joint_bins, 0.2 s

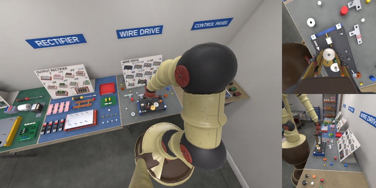R joints -5 -7 37 124 1 26 -65, 369 31 946, 0 0 -100, 94 -35 -1, 43. Torso joints 254. Base. Camera 41 177 1730, 50 -12 -86, -23 -97 0

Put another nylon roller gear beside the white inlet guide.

128 129 129 128 128 126 128 66 128 128 128 128
